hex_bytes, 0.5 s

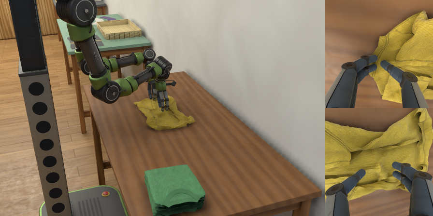R -21 826 1748, 7 98 -20, 30 -21 -93, 60, tips 0 -39 145, 12 38 147, -12 39 147. L -74 859 1945, 0 100 0, 31 0 -95, 6, tips 0 12 145, 12 -11 146, -12 -11 146. Base. Camera 876, -1 43 90, 100 3 0

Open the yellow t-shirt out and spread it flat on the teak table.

7F880D8CB800800800849800800800800800800800800800800800800800800800EB6800800800800800800800800800800800800
